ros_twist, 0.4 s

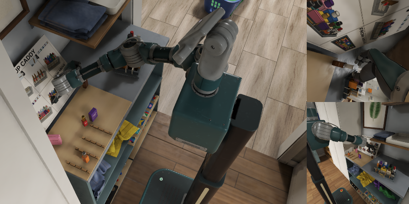R 619 -191 110, -38 -64 -67, 86 -51 0, 26, tips 15 26 125, 24 68 125, 7 67 125, -10 40 66, -21 39 59. Base. Camera 42 571 1321, 15 -52 -84, -93 -36 6

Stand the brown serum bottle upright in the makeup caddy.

twist: {linear: {x: 0.000, y: -0.001, z: -0.047}, angular: {x: 0.00, y: 0.01, z: -0.01}}
gripper: {position: 0.027}
thumb: {thumb_x: 0.000, thumb_y: 0.000, thumb_z: 0.000}
index: {index_x: 0.000, index_y: 0.000, index_z: 0.000}
middle: {middle_x: 0.000, middle_y: 0.000, middle_z: 0.000}
ring: {ring_x: 0.000, ring_y: 0.000, ring_z: 0.000}
little: {little_x: 0.000, little_y: 0.000, little_z: 0.000}
cmd_vel: {linear: {x: 0.000, y: 0.000}, angular: {z: 0.000}}
